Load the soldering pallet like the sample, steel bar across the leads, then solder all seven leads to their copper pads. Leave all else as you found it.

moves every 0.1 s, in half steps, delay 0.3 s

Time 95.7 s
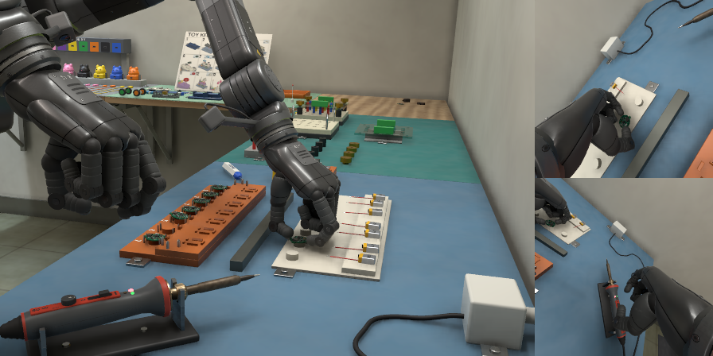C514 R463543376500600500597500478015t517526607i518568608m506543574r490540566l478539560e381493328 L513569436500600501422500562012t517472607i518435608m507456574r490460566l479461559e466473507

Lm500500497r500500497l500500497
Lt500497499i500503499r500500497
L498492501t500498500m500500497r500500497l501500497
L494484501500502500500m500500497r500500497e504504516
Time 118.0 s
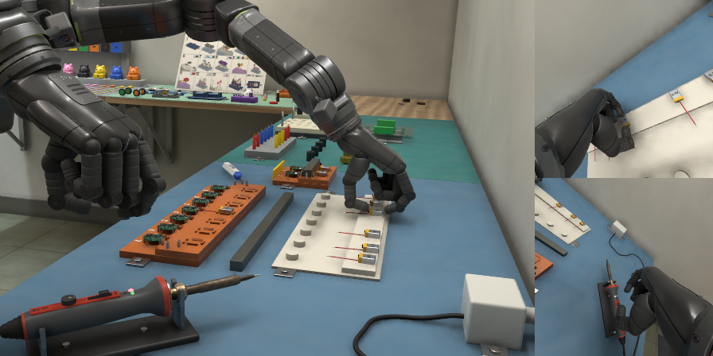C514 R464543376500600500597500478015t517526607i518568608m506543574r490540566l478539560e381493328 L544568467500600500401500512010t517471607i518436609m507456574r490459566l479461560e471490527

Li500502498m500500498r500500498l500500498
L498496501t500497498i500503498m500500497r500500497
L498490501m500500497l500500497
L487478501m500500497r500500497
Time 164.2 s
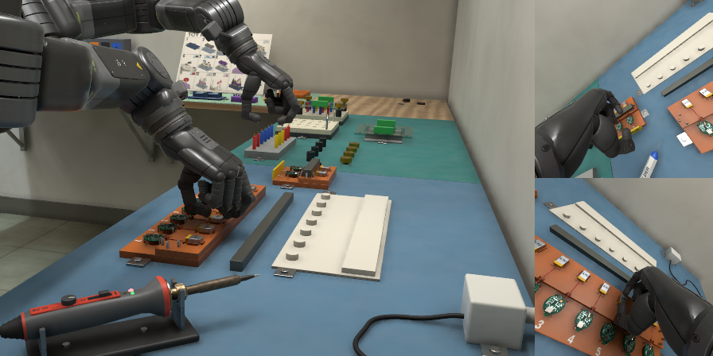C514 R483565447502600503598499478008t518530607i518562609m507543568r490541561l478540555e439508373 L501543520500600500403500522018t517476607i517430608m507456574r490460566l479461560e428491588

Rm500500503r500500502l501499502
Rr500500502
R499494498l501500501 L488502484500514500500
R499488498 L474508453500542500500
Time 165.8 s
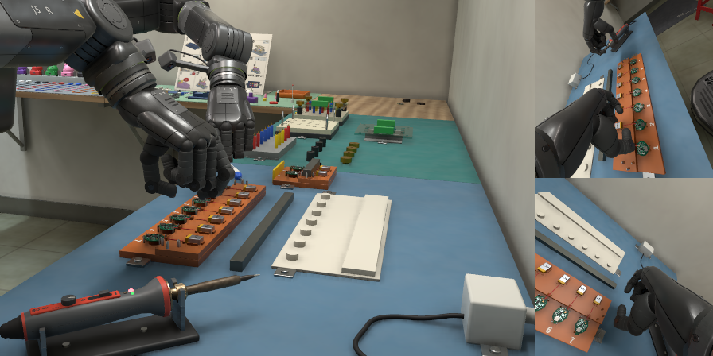C514 R476549415501600502598499478013t517527607i517567608m507543574r490540566l479539559e419499346 L480557480500600501495499600018t517476607i517430608m507456574r490460566l479461560e449490572

R474478393498500501500 Le505498493
R475482402 L498498501
R480488428498502501500
R489494465
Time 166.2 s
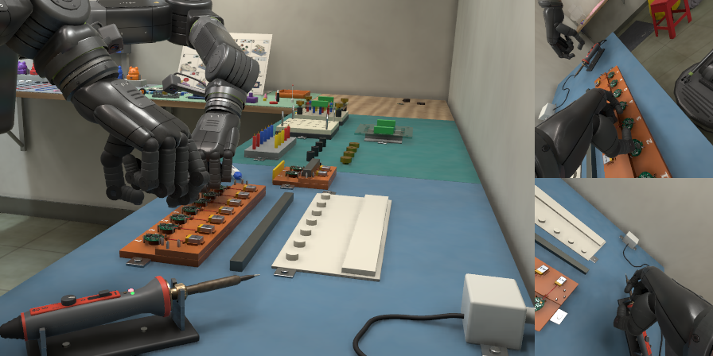C514 R471545392501600501598500478013t517527607i517567608m507543574r490540566l479539559e399497333 L475565472500600500523500597018t517476607i517430608m507456574r490460566l479461560e457495564

hold
hold
hold
hold
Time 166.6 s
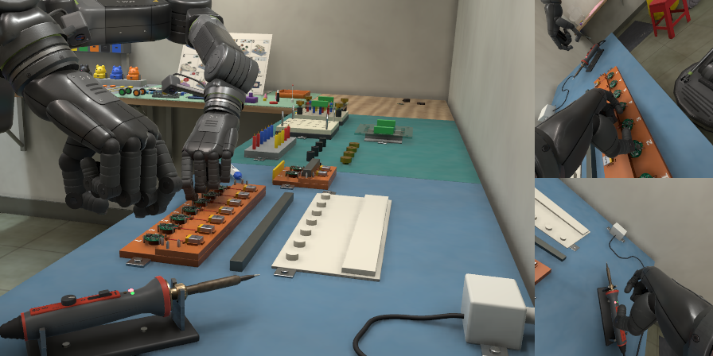C514 R467542377500600500597500478013t517527607i517567608m507543574r490540566l479539559e385498328 L475565472500600500524500597018t517476607i517430608m507456574r490460566l479461560e457494563

hold
hold
R499498503 L499498503
hold
R499498503 L499500503
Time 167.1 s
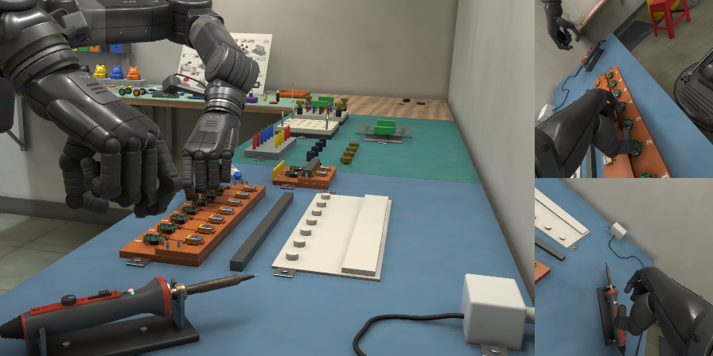C514 R467542377500600500597500477013t517527607i517567608m507543574r490540566l479539559e385498328 L475565472500600500523500597018t517476607i517430608m507456574r490460566l479461560e457494564

hold
hold
hold
L501502502
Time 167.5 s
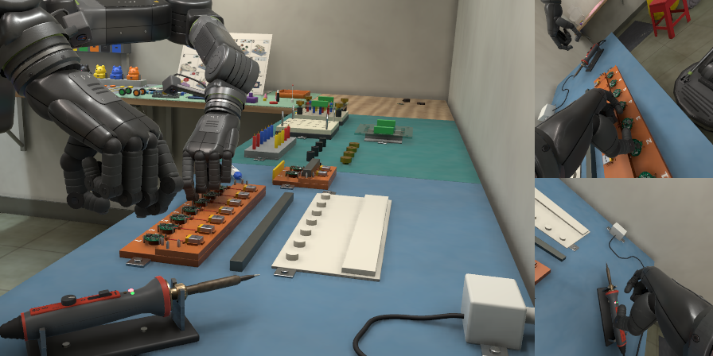C514 R468542377500600500597500477013t517527607i517567608m507543574r490540566l479539559e385498328 L475565472500600500523500597018t517476607i517430608m507456574r490460566l479461560e457494564

L501508502
L501510502
L498508501
hold
hold
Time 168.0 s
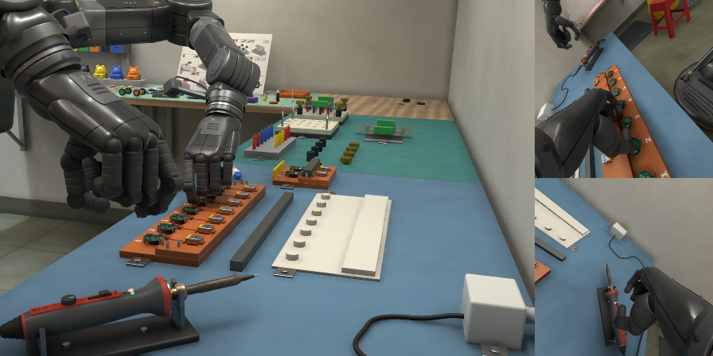C514 R468542377500600500597500477013t517527607i517567608m507543574r490540566l479539559e385498328 L475567472500600500523500597018t517476607i517430608m507456574r490460566l479461560e457495564

hold
Lt500495500i500505500
hold
Lt501496500i501505500
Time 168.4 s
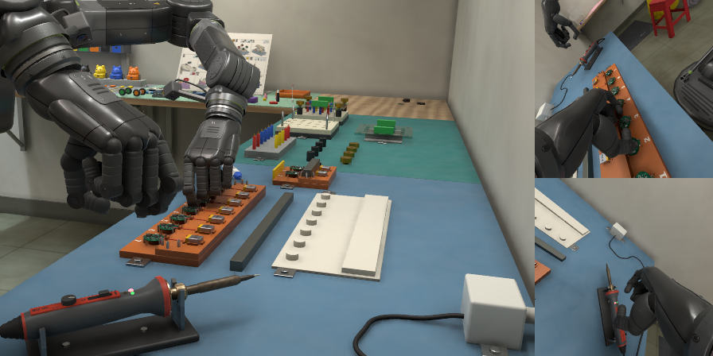C514 R468542377500600500597500477013t517527607i517567608m507543574r490540566l479539559e385498328 L475567472500600500523500597018t517476607i517430608m507456574r490460566l479461560e457496563

Li501505500
Li501505500
Lt500502499i500501499
Lt500500499i500501499m500500498r500499498l500499498
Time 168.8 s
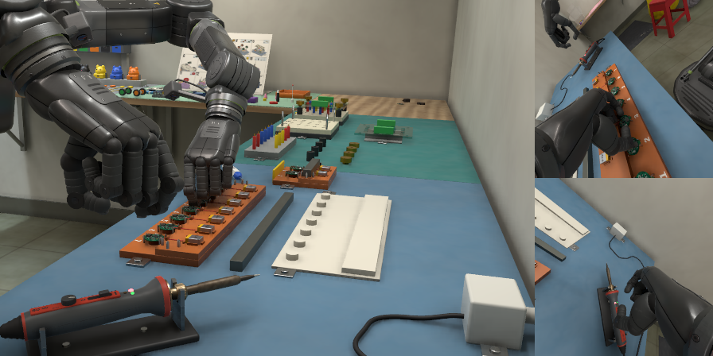C514 R468542377500600500597500477013t517527607i517567608m507543574r490540566l479539559e385498328 L475567472500600500523500597010t517471607i518435608m507456574r490460566l479461560e457496563

Lt500498499i500503499m500500497l501499498
Lr500500497l501499498
Lm500500498r500500498l500500498
Ll500500498
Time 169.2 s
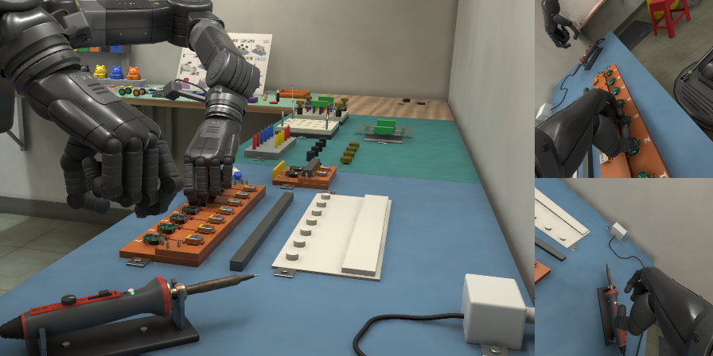C514 R468542377500600500597500477013t517527607i517567608m507543574r490540566l479539559e385498328 L475567472500600500523500597011t518472606i518437608m507456573r490460565l478461559e457496563

Lm500500499
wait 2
Lt500499499i501502499
Lt500501500i500501500
Li500499500
Lt500502500i500498500
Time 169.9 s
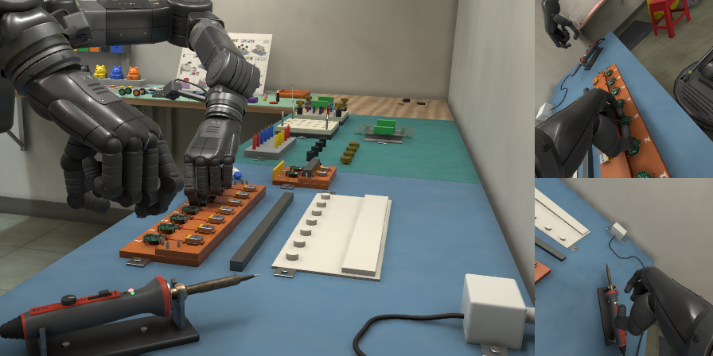C514 R468542377500600500597500477013t517527607i517567608m507543574r490540566l479539559e385498328 L475567472500600500523500597010t518471607i518437608m507456570r490459562l479460556e457496564

Lt500503500i500497500
Li499496500m500500501r500500501l500500501
Lt499500500m500500503r500500502l500500502
hold
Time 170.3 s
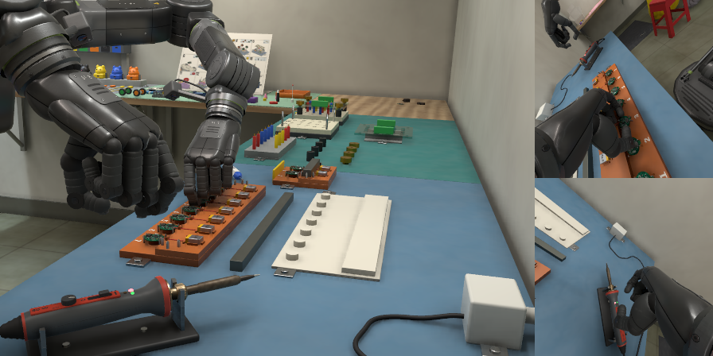C514 R468542377500600500597500477013t517527607i517567608m507543574r490540566l479539559e385498328 L475567472500600500523500597011t518473607i518436608m507456570r490459562l479460556e457496563

L498494501r500500502l500500502
L498488501i500500499m500500501
L500470500m499500501r500500502
L500446500
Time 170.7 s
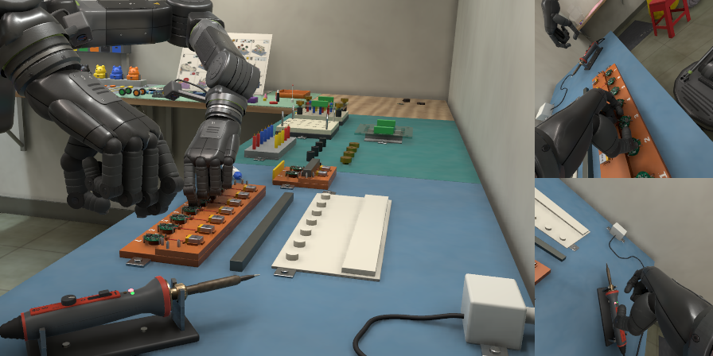C514 R468542377500600500597500477013t517527607i517567608m507543574r490540566l479539559e385498328 L475567472500600500523500597014t517474607i517432608m507456572r490460564l479460558e457496563

L498426501m500500501l500501501e491468508
L497422502e489464509
L498436501e494472501
L498468501
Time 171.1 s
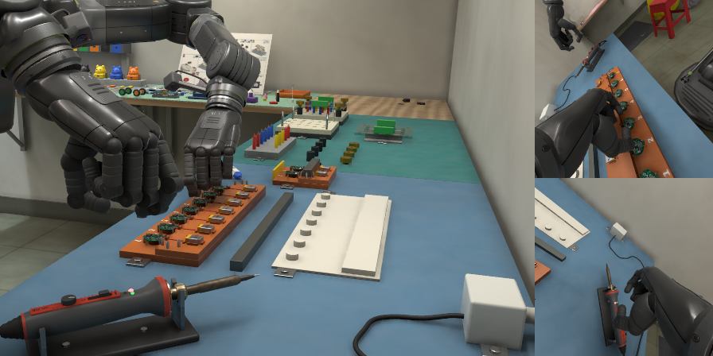C514 R468542377500600500597500477013t517527607i517567608m507543574r490540566l479539559e385498328 L476562472500600500523500597014t517474607i517432608m506456573r491460566l478460559e456494564

hold
L500498500
hold
hold
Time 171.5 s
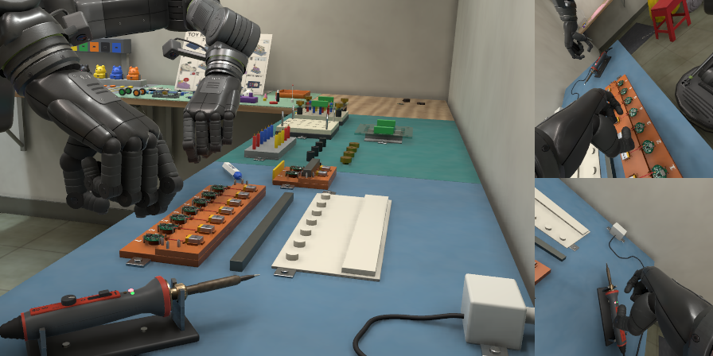C514 R467543377500600500597500477013t517527607i517567608m507543574r490540566l479539559e385498328 L475550472500600500523500597014t517474607i517432608m506457574r490460566l478461560e455488565

Lt501503504i500496506m499500504
Lt501512513i500485515m499498521
Lt500525517i504471516m499477542
Lt499532512i506469509m500445544
Lt498525503i505482502m501447527
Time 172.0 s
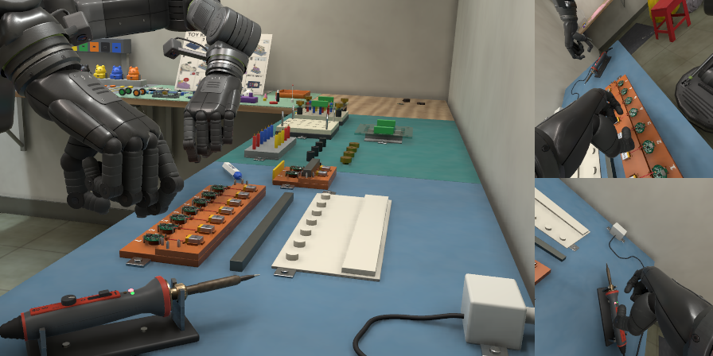C514 R468542377500600500597500477013t517527607i517567608m507543574r490540566l479539559e385498328 L475550472500600500523500597015t517474608i517431609m506457575r490460566l478461560e455488565

Lt498512499i503495500m501464508
Lt498505499i502498500m501483500
hold
hold
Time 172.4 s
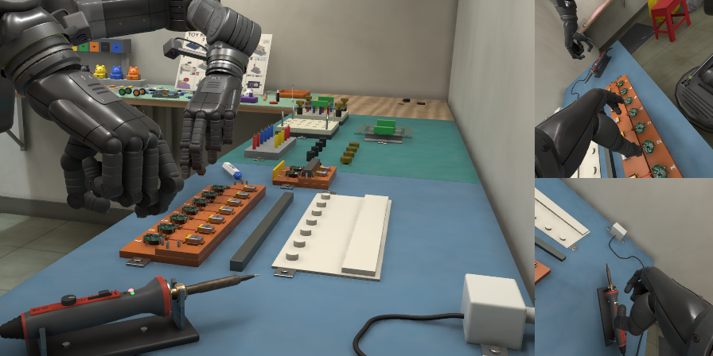C514 R468542377500600500597500477013t517527607i517567608m507543574r490540566l479539559e385498328 L475550472500600500523500597089t517507625i522396625m505411625r490460566l478461560e455488565

hold
hold
Rt501499502i500503504m499500503
Rt501490511i500513513m499502517
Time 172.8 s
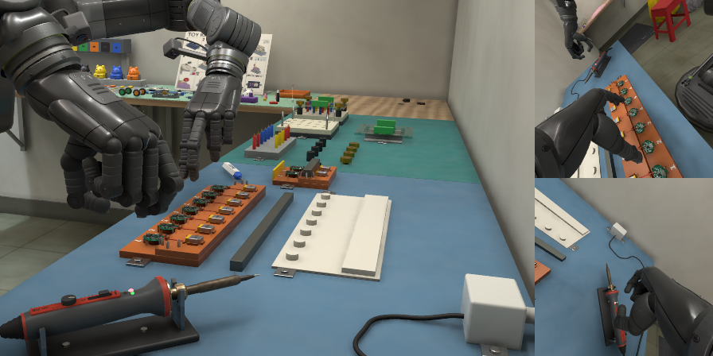C514 R468542377500600500597500477013t517527607i517567608m507543574r490540566l479539559e385498328 L475550472500600500523500597096t515512623i524396625m506394625r490460566l478461560e455488565

Rt501477517i500527517m498521540
Rt500467513i505529511m499545544
Rt499473505i506520503m501554531
Rt498485500i506508500m502538512
Rt498493499i503505499m501523502
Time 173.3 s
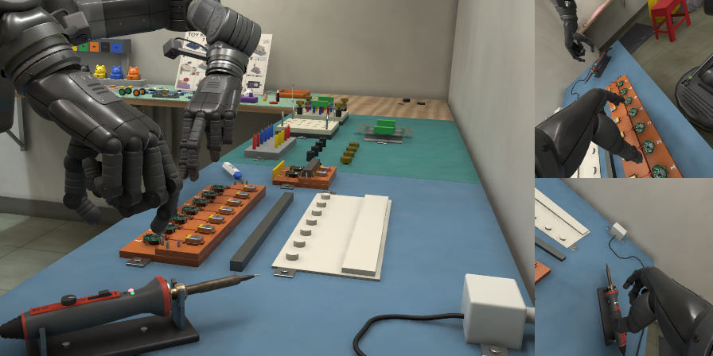C514 R468542377500600500597500477046t518510622i517589625m505553606r490540566l479539559e385498328 L475550472500600500523500597096t515512623i524396625m506394625r490460566l478461560e455488565

Rm500510499
Rm500505499
hold
hold
